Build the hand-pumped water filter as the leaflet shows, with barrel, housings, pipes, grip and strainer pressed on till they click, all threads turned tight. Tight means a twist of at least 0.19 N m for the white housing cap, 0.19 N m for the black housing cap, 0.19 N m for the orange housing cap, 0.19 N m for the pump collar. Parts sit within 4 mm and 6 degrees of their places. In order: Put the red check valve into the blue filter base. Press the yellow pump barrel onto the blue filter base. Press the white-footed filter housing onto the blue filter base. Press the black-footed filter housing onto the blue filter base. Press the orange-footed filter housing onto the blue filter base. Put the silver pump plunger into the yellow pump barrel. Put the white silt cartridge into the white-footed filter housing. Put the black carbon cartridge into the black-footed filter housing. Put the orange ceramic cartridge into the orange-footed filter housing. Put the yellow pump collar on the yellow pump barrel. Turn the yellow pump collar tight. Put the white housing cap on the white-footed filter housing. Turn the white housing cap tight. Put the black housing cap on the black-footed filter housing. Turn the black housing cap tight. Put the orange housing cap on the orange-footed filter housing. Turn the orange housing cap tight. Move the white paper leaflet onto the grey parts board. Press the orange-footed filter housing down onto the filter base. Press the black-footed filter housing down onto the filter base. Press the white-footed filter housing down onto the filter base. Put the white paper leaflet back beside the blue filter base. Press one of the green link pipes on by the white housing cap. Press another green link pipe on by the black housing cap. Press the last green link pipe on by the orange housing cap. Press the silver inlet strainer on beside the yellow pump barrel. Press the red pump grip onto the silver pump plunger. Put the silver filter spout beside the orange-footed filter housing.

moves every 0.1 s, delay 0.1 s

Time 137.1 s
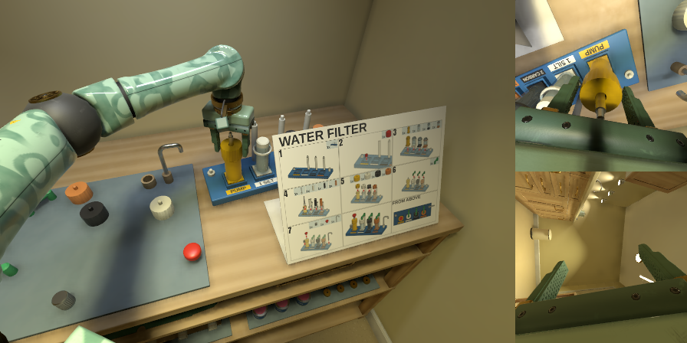C545 R529672153423472442544412484110e578617199 L486610373500600499400500506065e431554325

L500499499500449500487
L500499500500465499500
L500500500500486499500
L500500500500497500500
hold
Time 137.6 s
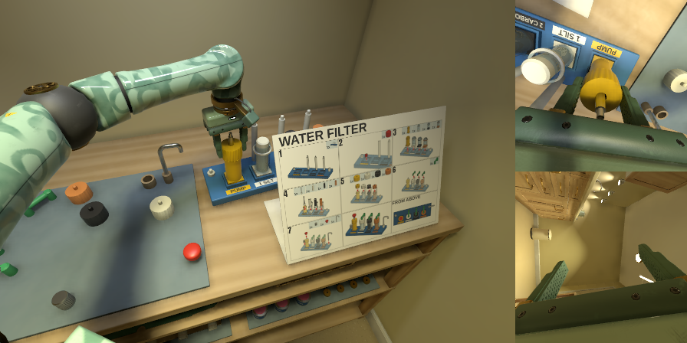C545 R529672153423472442544412484110e578617199 L486609373500600499411500455055e431551325

L500501500500516500500
L500502500500538500500
L500502500500549500500
L500502500500552500500
L500502500500553500500
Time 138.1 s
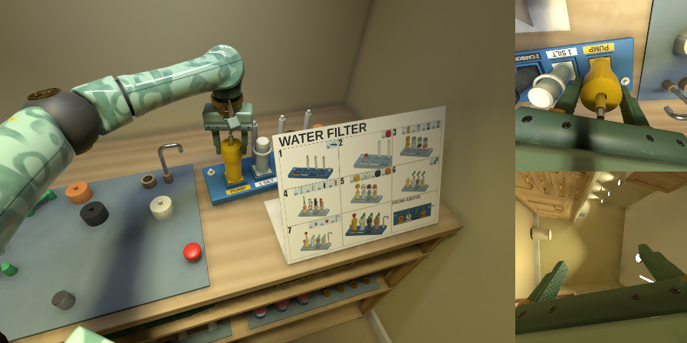C545 R529672153423472442544412484110e579617199 L486610373500600499400500509055e431553325

L500502500500553500500
L500502500499553500500
L500502500499553500500
L501502499500553499500
L501502499499552499500
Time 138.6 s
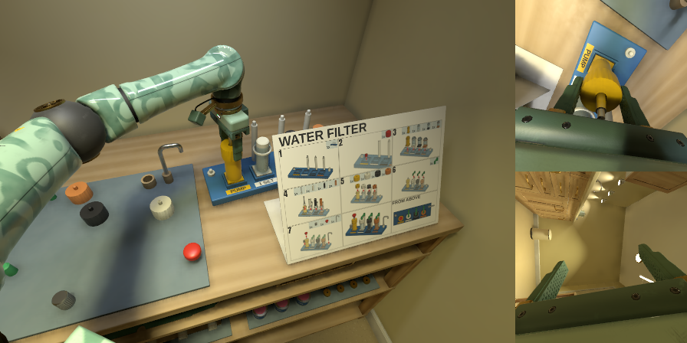C545 R529672153423472442544412484110e579617199 L486610373500600500463500593055e432558324

L501502499499552500500
L501502499499553500500
L500502499499553500500
L500502499499553500500
L500502499499552500500
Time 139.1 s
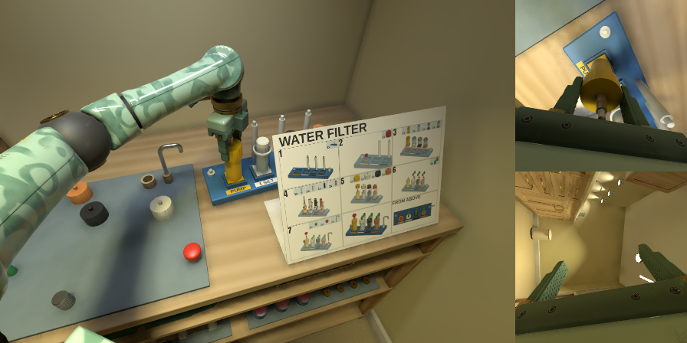C545 R529672153423472442544412484110e579617199 L486610373500600500558500582055e433562324

L500502498499553500500
L500502498499553501500
L500502498499553501500
L500502498499553500500
L500502498499553501500
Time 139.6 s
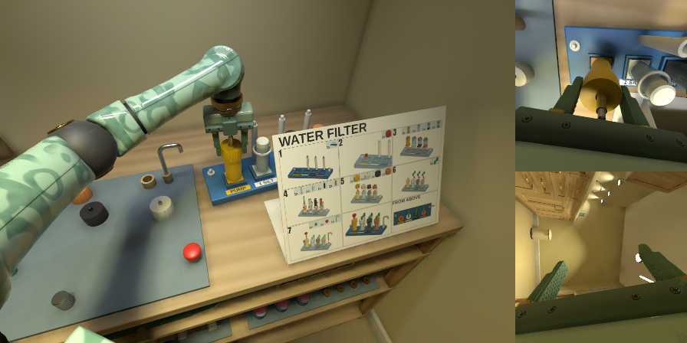C545 R529672153423472442544412484110e578617199 L486610373501600500600499506055e434565323

L500502498499552501500
L500502499499552500500
L500502499499553500500
L499502499499553501500
L500502499499538500507
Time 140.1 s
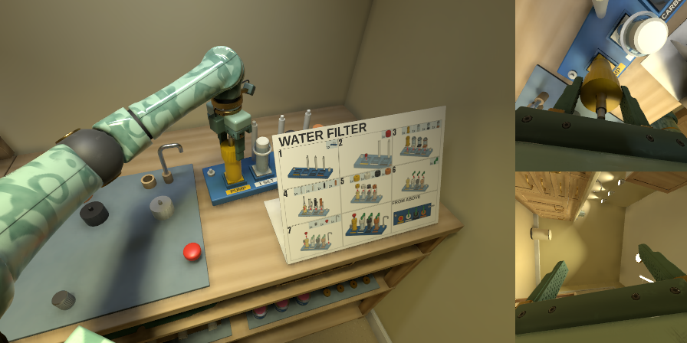C545 R529672153423472442544412484110e578617199 L486610373500600500561500421056e436568322

L500501499500517500500
L500501499500506500500
hold
hold
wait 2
L500501499500501500510
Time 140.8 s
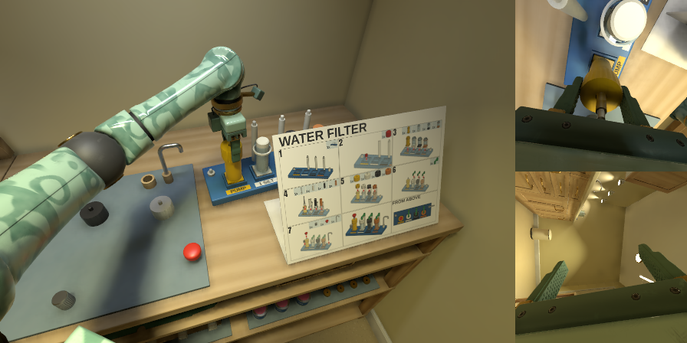C545 R529672153423472442544412484110e579617199 L486610373500600500540499409056e436569322

hold
hold
L500499500
L500497500
L500492500
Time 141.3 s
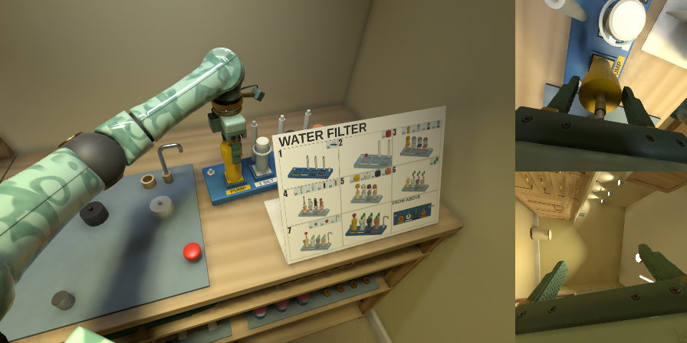C545 R529672153423472442544412484110e579617199 L486610373500600499540499408066e436569322

L499483499
L498470499500498500500
L493465496500491500500
L480476490500477500500
L468491485500464500506
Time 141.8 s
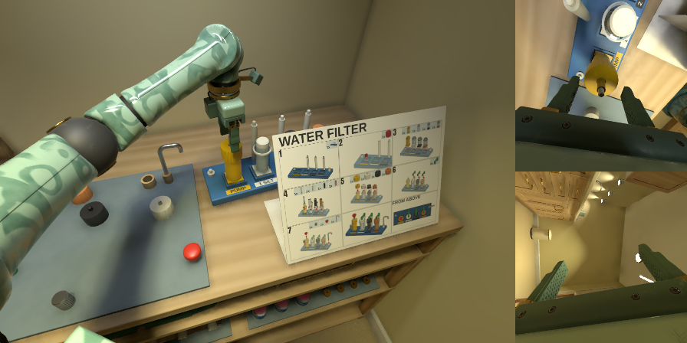C545 R529672153423472442544412484110e578617199 L484599372500600500545500411066e433562323

L464503482500459500500
L464512481500458499500
L464522481500458499500e461507482
L464528482499458500500
L464530482499459500500
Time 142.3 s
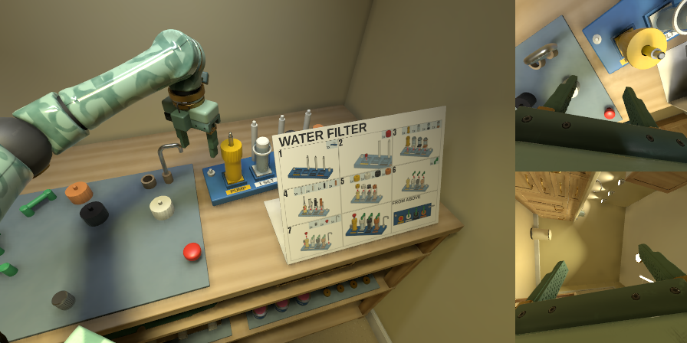C545 R529672153423472442544412484110e578617199 L466602363501600501594500465072e411561317

L464530482500459500500
L465529482500459500500
L467528483500462500500
L472524486500468500500
L478520489500474500500
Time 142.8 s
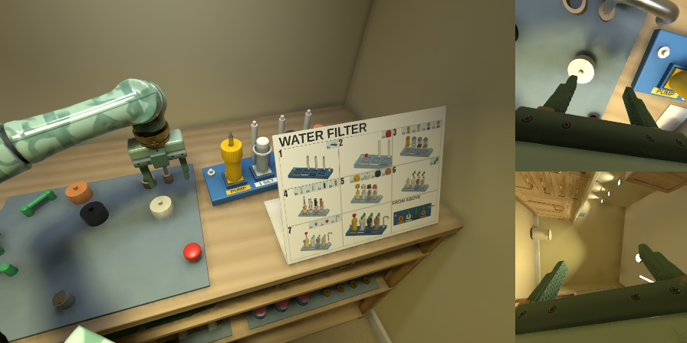C545 R529672153423472442544412484110e578617199 L445620353500600500588500547072e391562302

L484517492500481500500
L489513494500488500500
L494506497500494500500
hold
hold
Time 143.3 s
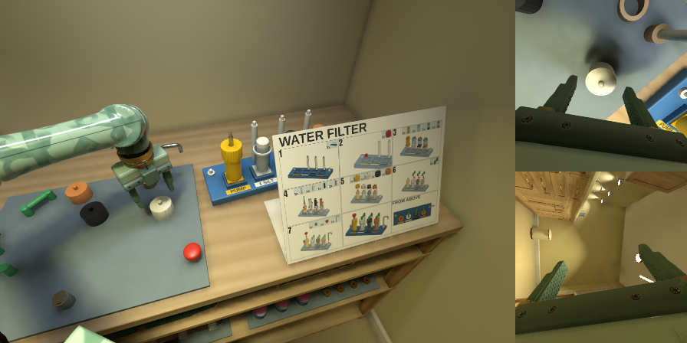C545 R529672153423472442544412484110e578617199 L438627349500600500573500569072e387562298

hold
hold
L503504498
L506508497499500500500
L505513498
L501517499
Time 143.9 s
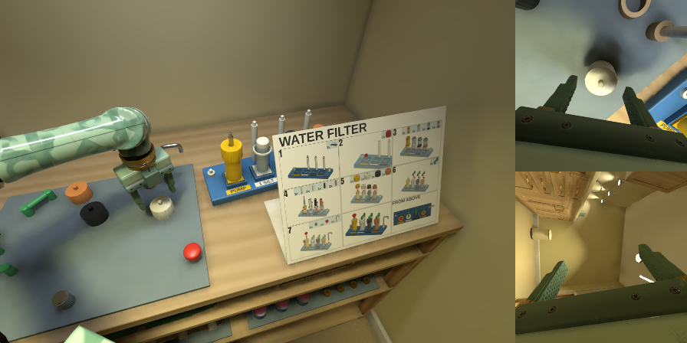C545 R529672153423472442544412484110e578617199 L440628349500600499573500569072e388563299

L500519499
L500518500
L500514500
L500509500
L500505500
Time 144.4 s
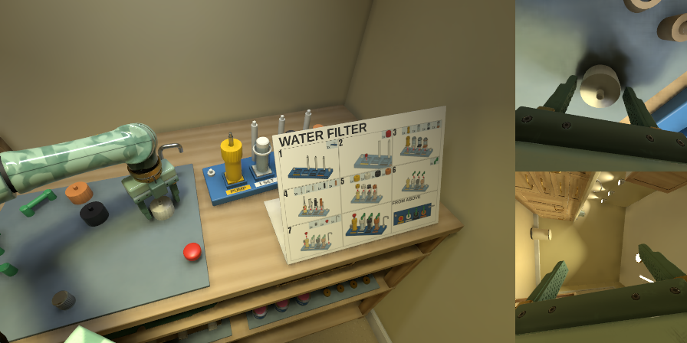C545 R529672153423472442544412484110e578617199 L440638348500600499573500569072e390567299

hold
hold
L500499499500500500475
hold
L500500500
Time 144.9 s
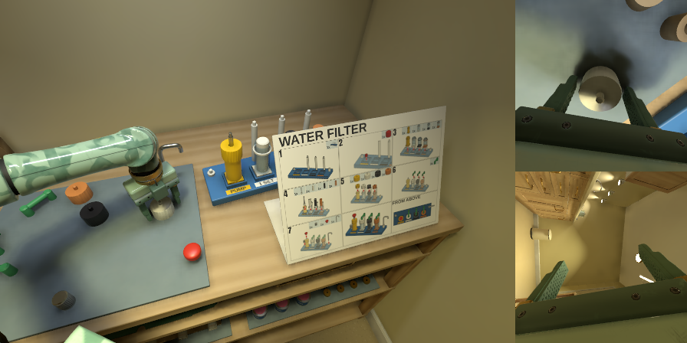C545 R529672153423472442544412484110e578617199 L440639348501600499573500569070e390567299

hold
hold
hold
L502488501500498500500
L506475503500495500500
L516466507500487500500
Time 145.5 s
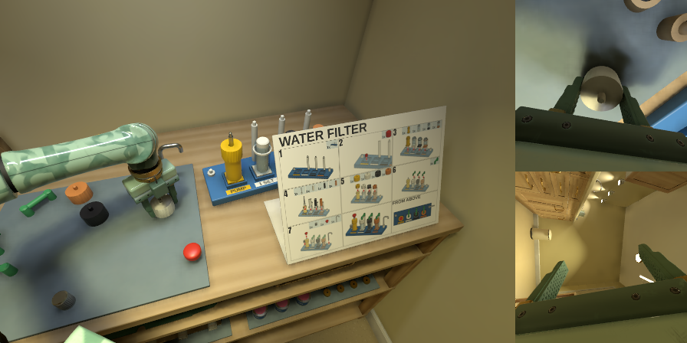C545 R529672153423472442544412485110e578617199 L441636349501600499571500570055e390567299

L525460512500479500500
L531457515500475500500
L534456516500472500500
L535455516501470500500
L535454517501470500500
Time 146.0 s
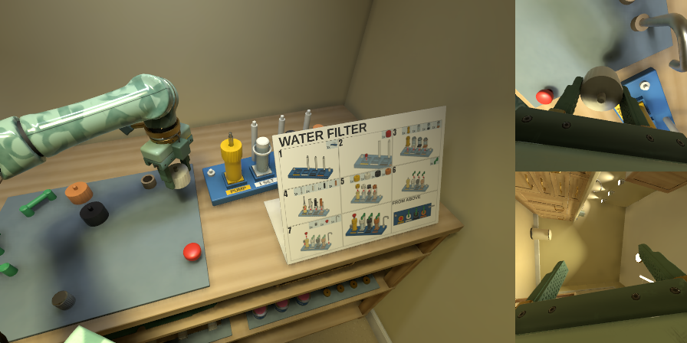C545 R529672153423472442544412485110e578617199 L458610357500600500529500596055e401560311

L535455517500471500500
L535456517500471500500
L537458518500468500500
L540463518500467499500
L543477520501464500500
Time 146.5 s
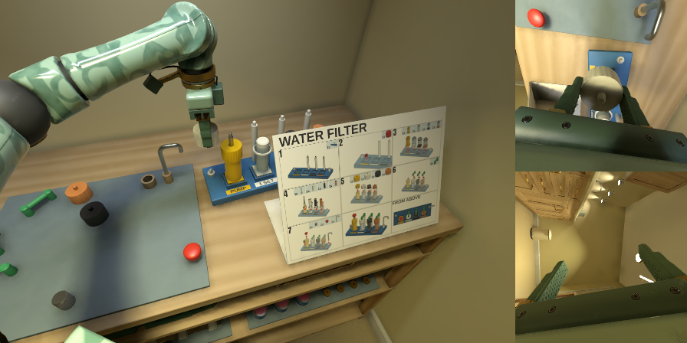C545 R529672153423472442544412484110e578617199 L478587367500600499471501596055e422545324

L544492521501462500500
L545503522501462500500
L542510521501464500500
L534517516501471499500
L525523511501479499500
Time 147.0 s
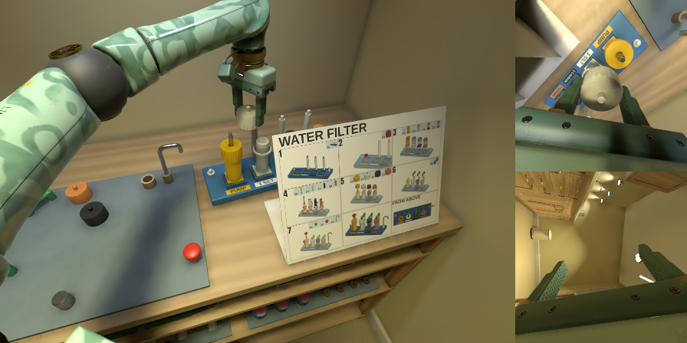C545 R529672153423472442544412485110e578617199 L500588377499600498420500560055e446540327

L516522508501486500500
L510517505501490500500
L505510503
hold
hold
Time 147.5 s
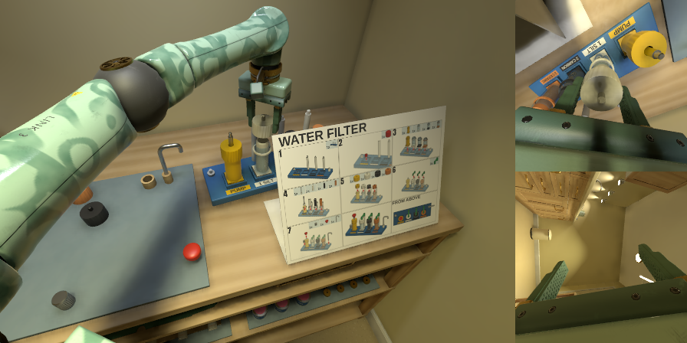C545 R529672153423472442544412484110e578617199 L506596381500600499409500543055e460543326

L500500499
L500502499
L499508500500500499500
L498514500
L499516500
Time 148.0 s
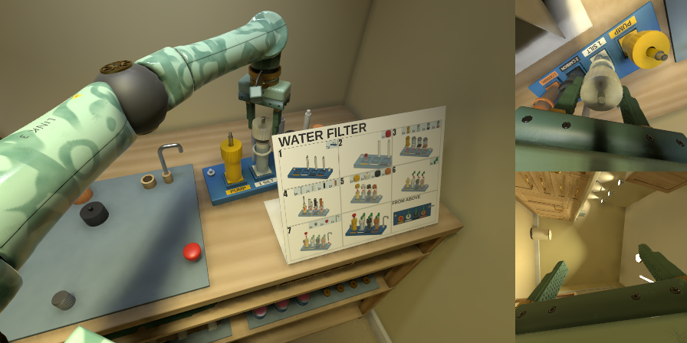C545 R529672153423472442544412484110e578617199 L506599381500600499410501543055e459544326

L500515500
L500513500
L500510500
L500506500
L500504500
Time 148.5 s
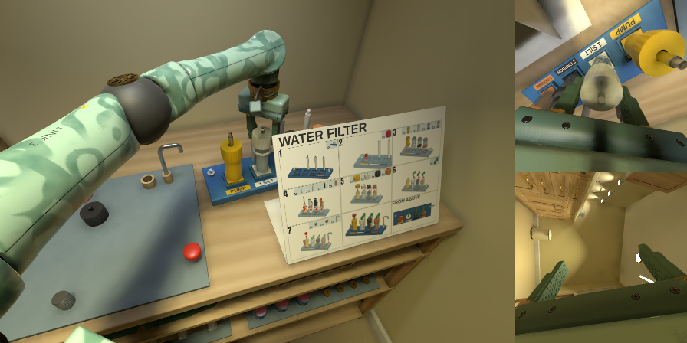C545 R529672153423472442544412484110e578617199 L506606381501600499410501543055e459549325

L500504499
L500504499
hold
L500501500
hold
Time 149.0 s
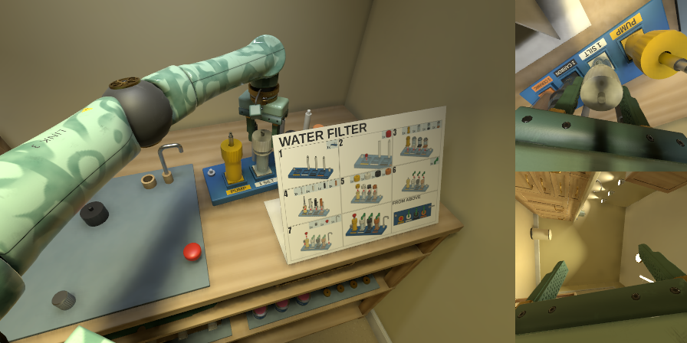C545 R529672153423472442544412484110e578617199 L506608381501600499410501543055e460550325

hold
L500501500501499500507
hold
L500501500500503499500
L500502500500521500500
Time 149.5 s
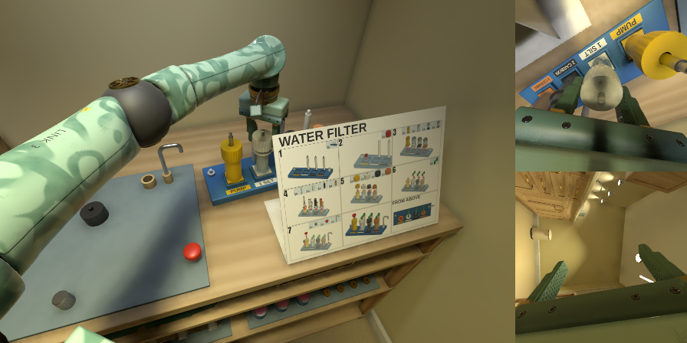C545 R529672153423472442544412484110e578617199 L506608381501600500410501543055e459550325

L501503500500542500500
L501503499500552500500
L501503499500554500500
L501503499500554500500
L500503499500554500500
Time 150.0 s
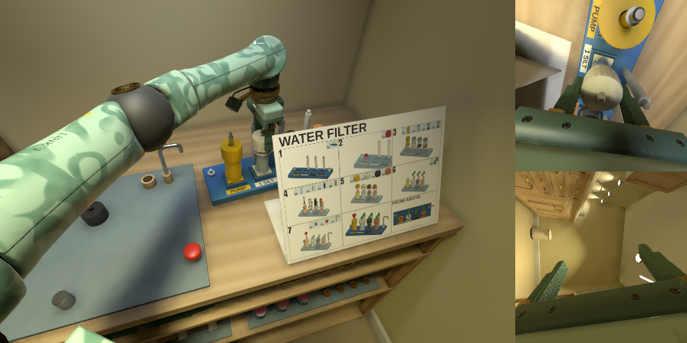C545 R529672153423472442544412484110e578617199 L507608381500600499480501598056e460552325

L500503499500555500500e497502500
L500503499500555500500
L500503499500554500500
L500503499500554500500
L500503499500555500500
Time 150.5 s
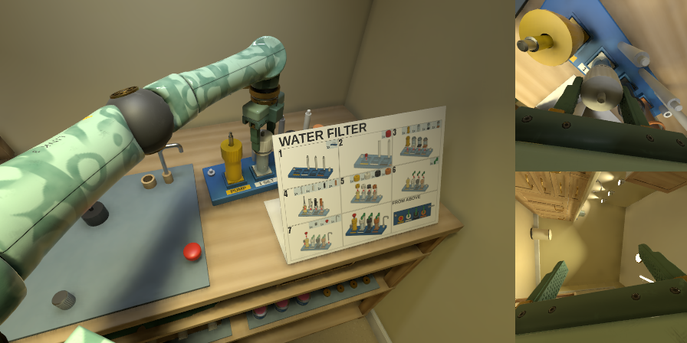C545 R529672153423472442544412484110e579617199 L507608380500600500566500575056e460553325

L499503499500555500500
L499503499500555500500
L499503499500554500500
L499503500500554500500e497502500
L499503500500555500500
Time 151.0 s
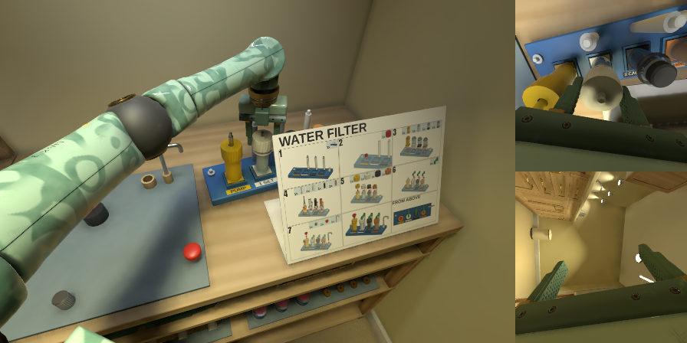C545 R529672153423472442544412484110e579617199 L506608380500600500598500481056e458555325

L499503500500555500500
L499503500500552500500
L500503500500534500500
L500503500500513500500
hold
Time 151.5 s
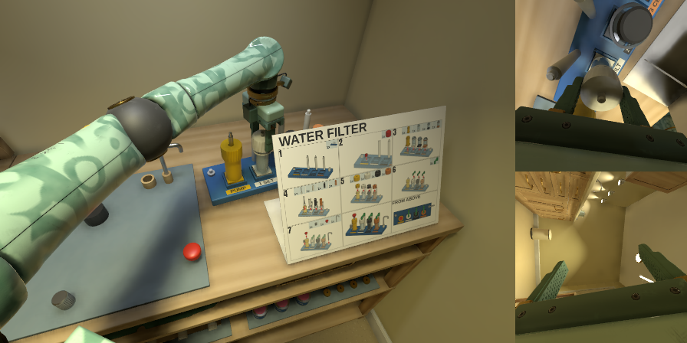C545 R529672153423472442544412484110e579617199 L506608380501600500554500416056e458556325

hold
L500500500
hold
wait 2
L500500500500500500510
hold
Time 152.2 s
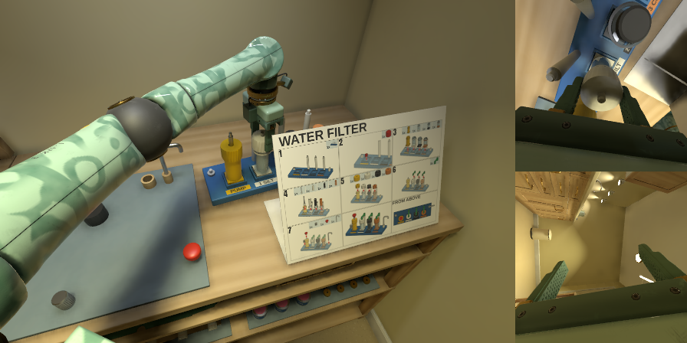C545 R529672153423472442544412484110e579617199 L506608380501600500553500415056e458556325

L500500500500499500500
L500500500500484500500
L500501500501463500500
L500502499501451500500
L500501499500448500500
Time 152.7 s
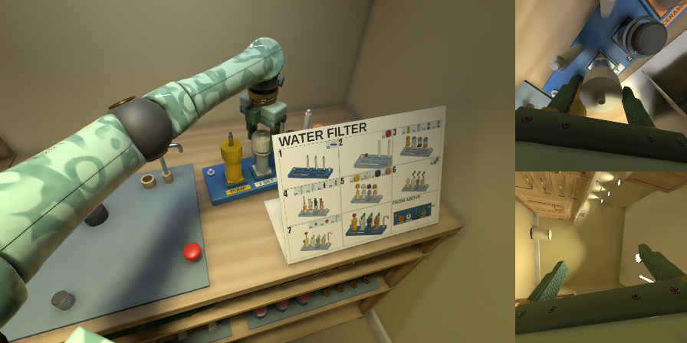C545 R529672153423472442544412484110e579617199 L506609380500600501586500449066e458556325

L500499500500447499500
L500499500501447500500
L499499500501447500500
L500499500500447500500e500493500
L500499500500448499500
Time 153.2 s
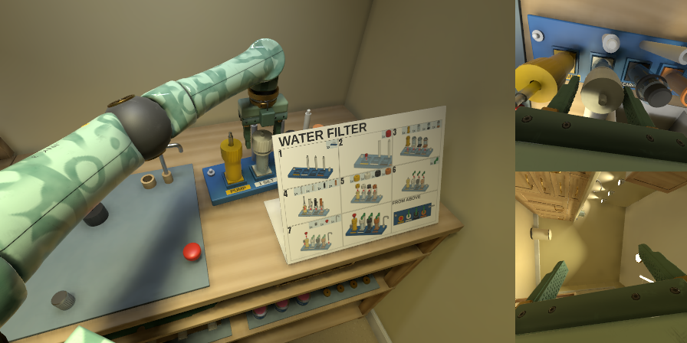C545 R529672153423472442544412484110e579617199 L506609380500600501589500546066e458554325

L500500500500447500500
L500500499500448500500
L500499499500448500500
L500499500500447500500
L500500500500447500500
